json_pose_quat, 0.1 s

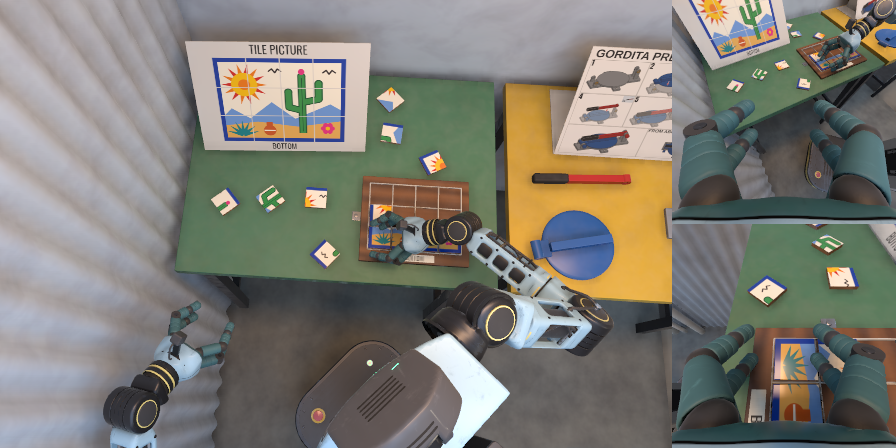R 331 -293 48, 58 54 -62, 68 -73 0, 60, tips 19 -38 131, 19 38 131, -19 39 131, -19 -39 131. L 414 115 265, 21 -79 -57, -97 -26 0, 61, tips 19 39 131, 19 -38 131, -19 -39 131, -19 39 131. Base. Camera 155 33 1368, 20 -20 -96, -70 -72 0
{"right": {"position": [0.331, -0.293, 0.048], "rotation": [0.161, -0.837, -0.327, -0.408], "gripper": 0.060, "thumb": [0.019, -0.038, 0.131], "index": [0.019, 0.038, 0.131], "middle": [-0.019, 0.039, 0.131], "ring": [-0.019, -0.039, 0.131]}, "left": {"position": [0.414, 0.115, 0.265], "rotation": [0.281, 0.703, -0.541, 0.366], "gripper": 0.061, "thumb": [0.019, 0.039, 0.131], "index": [0.019, -0.038, 0.131], "middle": [-0.019, -0.039, 0.131], "ring": [-0.019, 0.039, 0.131]}, "base": [0.000, 0.000, 0.000]}

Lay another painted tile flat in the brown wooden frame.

{"right": {"position": [0.327, -0.288, 0.050], "rotation": [0.162, -0.837, -0.327, -0.407], "gripper": 0.061}, "left": {"position": [0.414, 0.114, 0.265], "thumb": [0.019, 0.039, 0.132], "middle": [-0.019, -0.040, 0.131]}}
